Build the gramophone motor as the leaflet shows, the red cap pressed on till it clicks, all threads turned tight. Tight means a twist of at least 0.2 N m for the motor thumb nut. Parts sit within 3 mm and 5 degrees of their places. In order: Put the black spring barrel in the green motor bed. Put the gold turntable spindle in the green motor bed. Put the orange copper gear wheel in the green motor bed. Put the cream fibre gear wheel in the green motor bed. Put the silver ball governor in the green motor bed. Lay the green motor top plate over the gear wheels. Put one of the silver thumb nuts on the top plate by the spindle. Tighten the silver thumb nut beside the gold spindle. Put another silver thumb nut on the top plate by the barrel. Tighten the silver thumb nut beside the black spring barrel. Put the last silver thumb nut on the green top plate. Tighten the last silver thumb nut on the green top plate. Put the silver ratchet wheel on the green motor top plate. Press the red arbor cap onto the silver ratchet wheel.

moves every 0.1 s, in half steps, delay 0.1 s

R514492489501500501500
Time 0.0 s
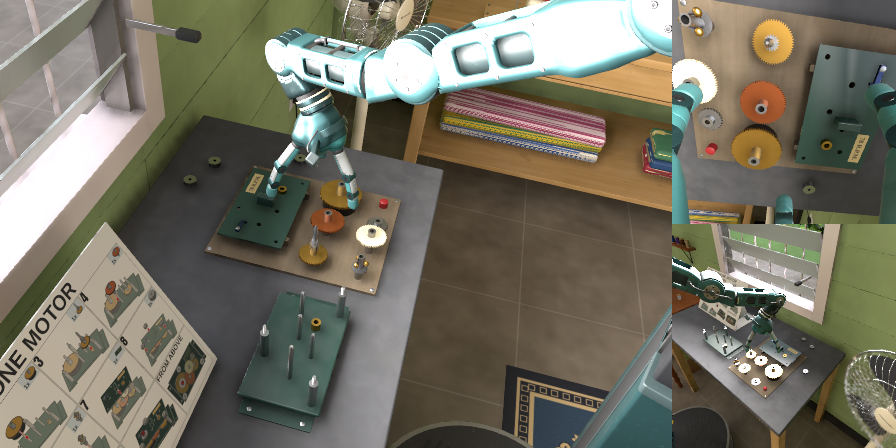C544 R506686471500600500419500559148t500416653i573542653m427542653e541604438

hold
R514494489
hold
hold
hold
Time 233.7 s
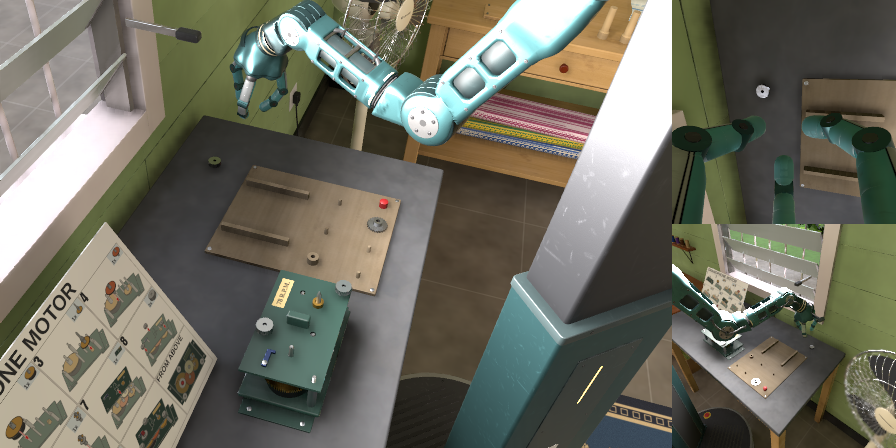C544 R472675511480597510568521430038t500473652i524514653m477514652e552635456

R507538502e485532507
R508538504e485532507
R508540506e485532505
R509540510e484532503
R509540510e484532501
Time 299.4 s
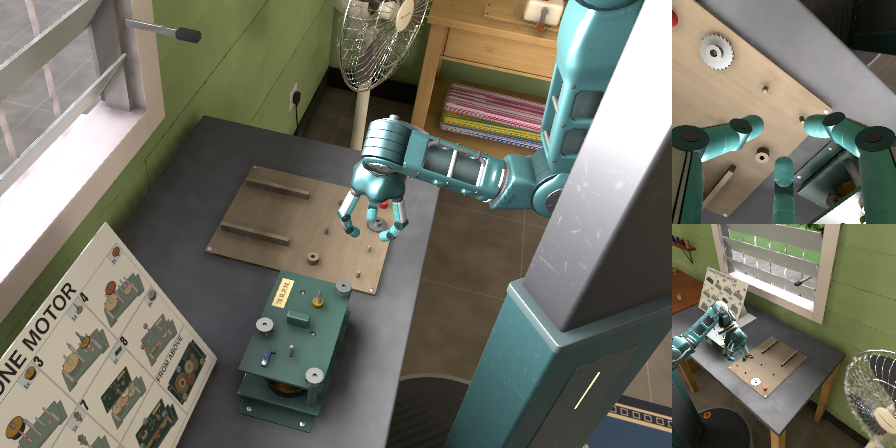C544 R532694453500600499485499401042t500471652i525515652m475514652e599644432

R526526588502536499500
R523536587502532499500
R522544581502528499500
R516546556502520499500
R507538529
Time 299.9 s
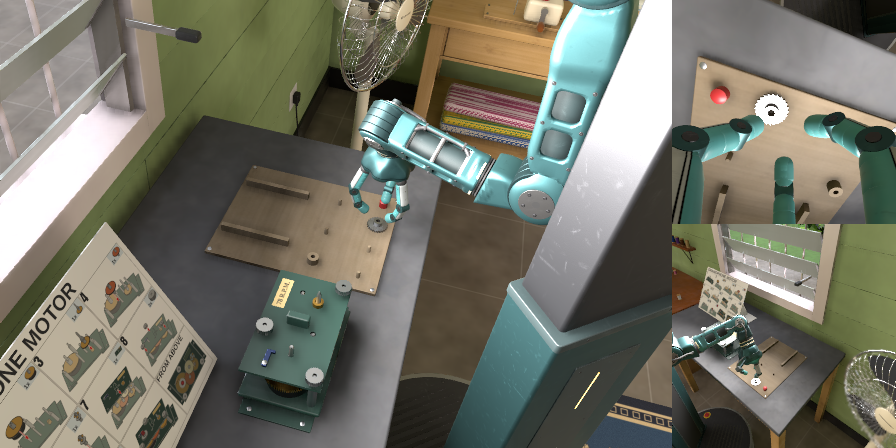C544 R539703475500600499456499410042t500471652i525515652m475514652e593645429

R504522511503502501500
R502508506
hold
hold
hold
hold
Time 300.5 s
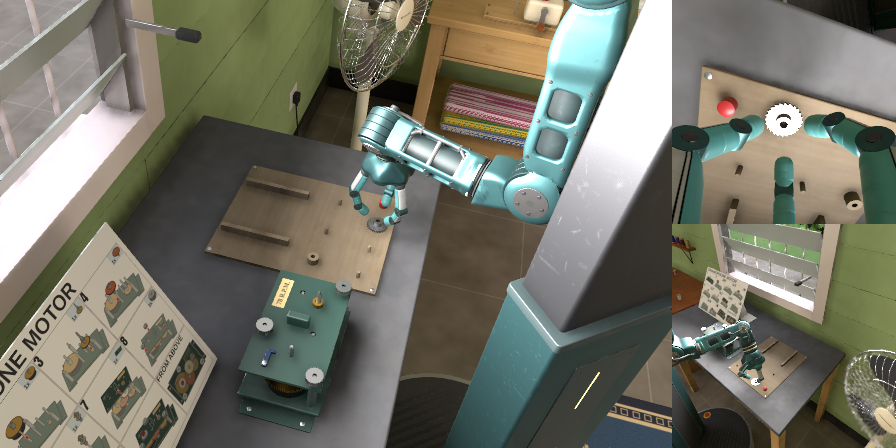C544 R539706477499600500454500411042t500471652i525515652m475514652e592645430

hold
R501502504
hold
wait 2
R506512500
R509522501499500498500
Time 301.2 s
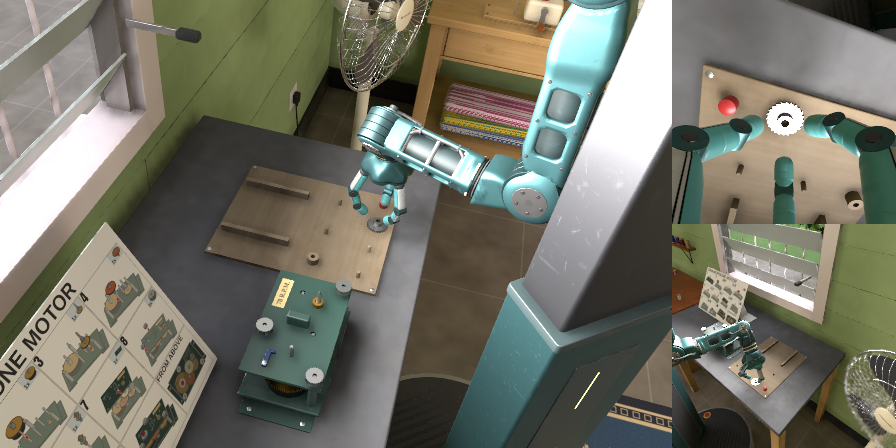C544 R539706477500600500454500411042t500471652i525515652m475514652e592645430

R507526502
R505526503t500502500i498499500m502499500
R503526501t500508500i493496500m507496500
R503520501t500507500i495497500m505497500
R503512501t500506498i492495497m509495497
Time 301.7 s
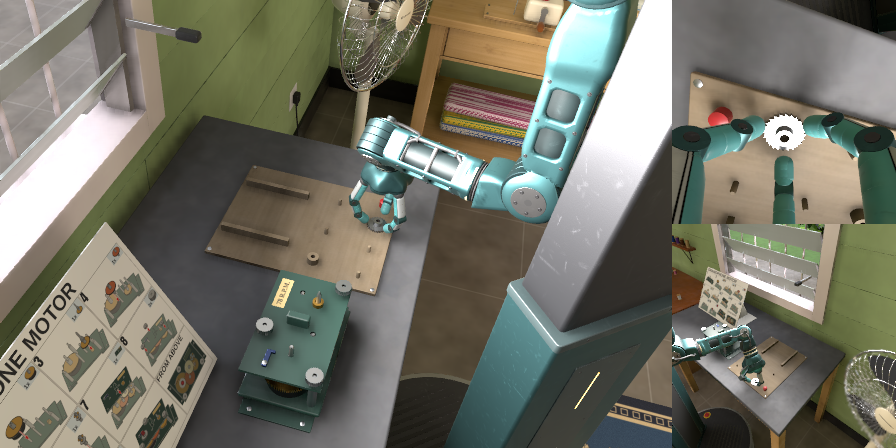C544 R539713477501600500454500411033t500475652i522513652m478513653e591645430

Rt500501500i499499500m502499500
Rt500504500i497498500m504498500
Rt500502501i502501501m498501501
Rt500504501
Rt500507497i490494496m511494495
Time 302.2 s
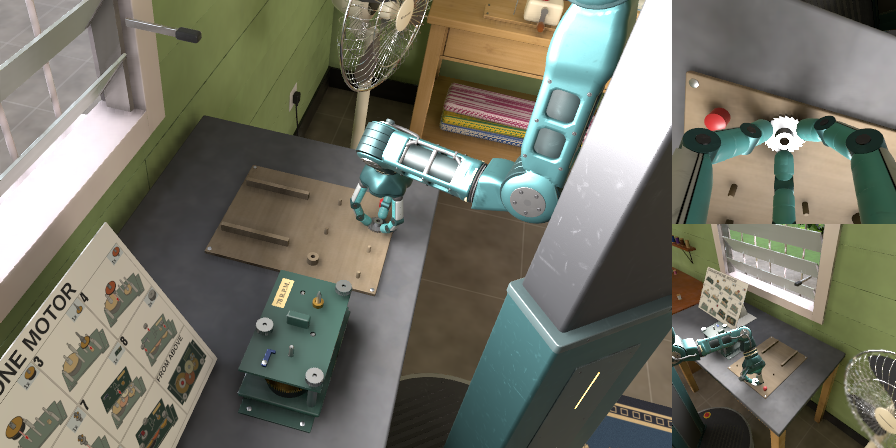C544 R539714477500600500454500411025t500480652i519511652m482511652e591645430

Rt500515492i479488488m522487488
Rt500520488i471483481m530483481
Ri472484482m529483482
Ri471483482m529483481
hold
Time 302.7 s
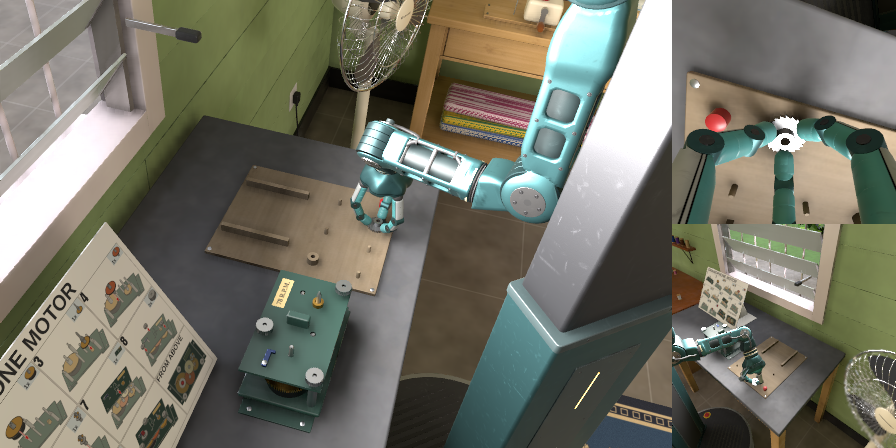C544 R539713477500600500454500411023t500483651i519511652m482511652e591645430

Rt500519489i472484482
R504502501t500518490i473484483m528484482
R504486501
R504462501m527484483
R501434496500498500500t500517490i474485483
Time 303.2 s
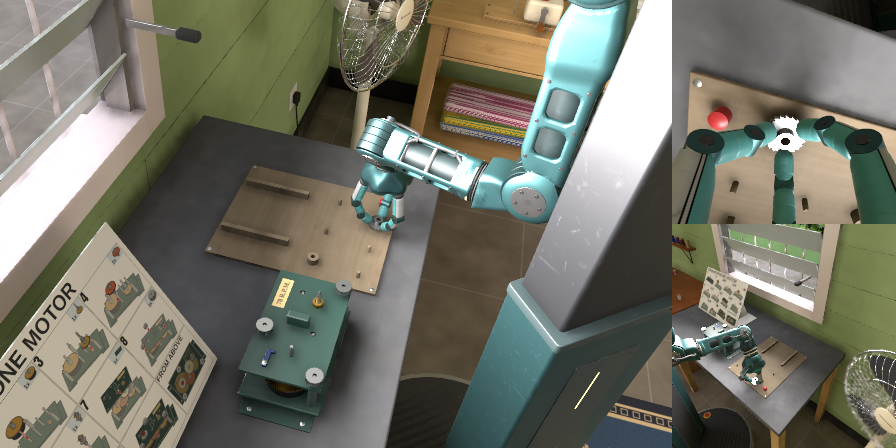C544 R539710477500600500454500411023t500483651i519511652m482511653e592645430

R496416487500494500500t500517491i474485484m526485484
R489414466500484500500t500516491i475486484
R481426445498474501500
R474448433498468501500
R471468427500466500500i476486485m525486484
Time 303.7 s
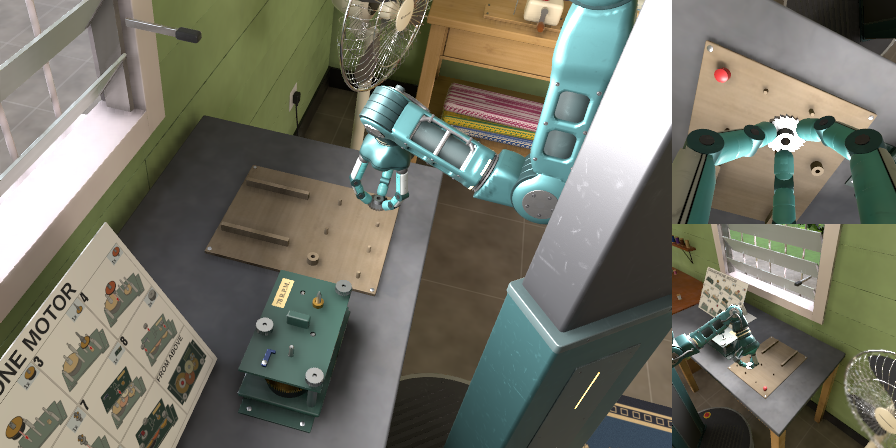C544 R535690468500600500467500406023t500483651i519511652m482510653e594645430

R471484427498464501500
R473492427498462501500m525486485
R473494427498462501500
R473494427498464501500
R470494426498464501500t500515492
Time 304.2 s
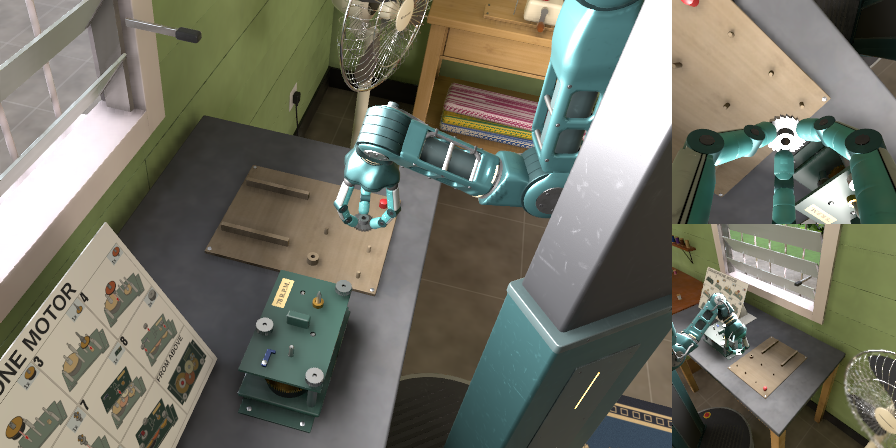C544 R527686448500600501500501400023t500483651i519511652m482510653e596644433

R469494424498462501500
R468494420498462501500
R465494415498462501500
R463494409498464501500
R461492403498466501500
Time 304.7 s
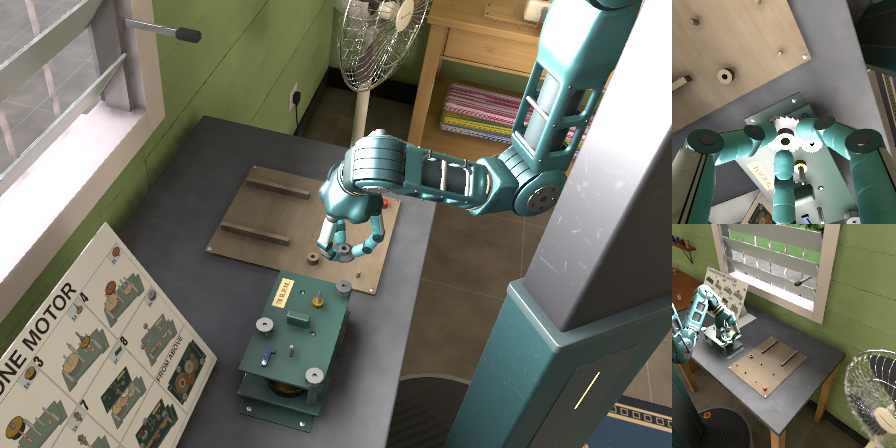C544 R517683426500600501534501406023t500483651i519511652m482510653e588645434

R462490401497468499500
R462490401497470499500
R461494403498474501500
R462498405498476501500
R466508412498480501500i477487486m524486485
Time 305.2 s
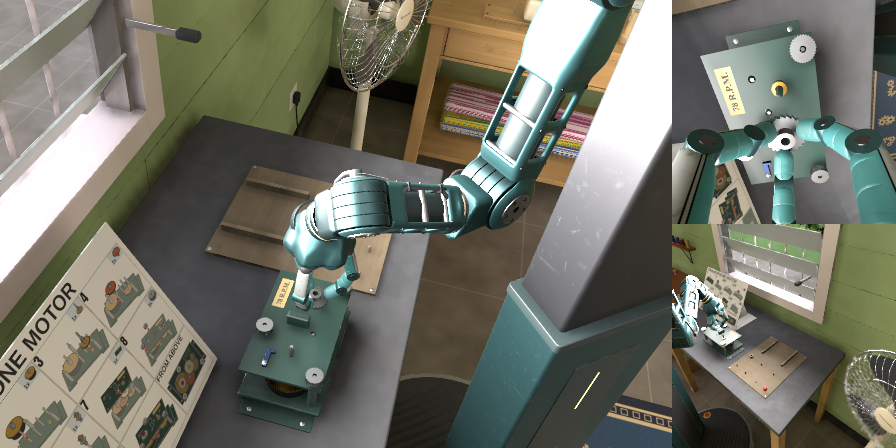C544 R506681400500600501559500419023t500483651i519511652m482510653e574644424

R471518423498486501500
R482528451498492501500
R493530479
R501520496499498503500
hold
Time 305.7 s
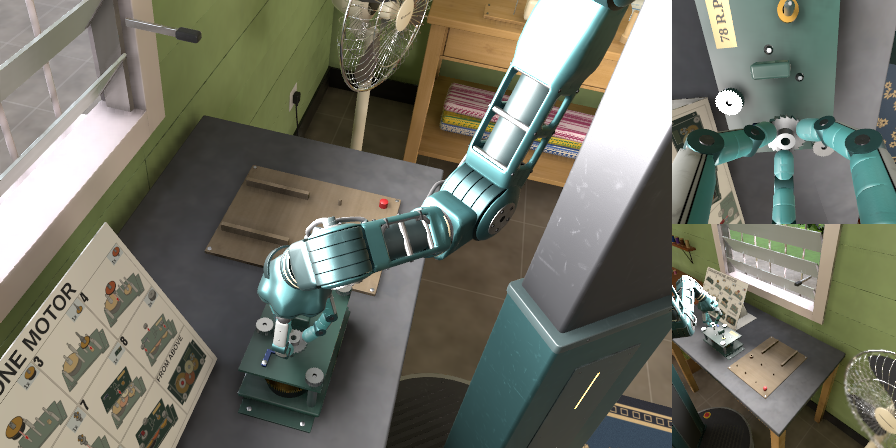C544 R500687385501600500566500425023t500483651i519511652m482510653e566641416

hold
R503500501
hold
R501502502497500499500
R499504504494500495500
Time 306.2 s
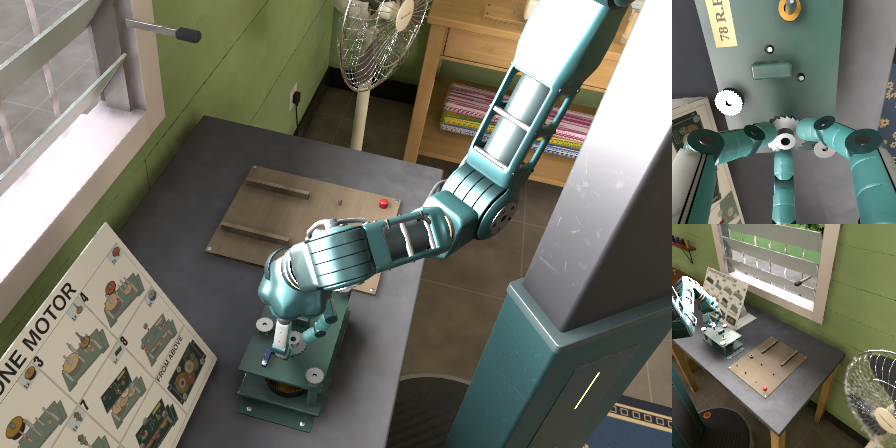C544 R500687385500600499567499425023t500483651i519511652m482510653e566641416

R501508504495500497500
R503510501
R503512501
R503512501
R503512501
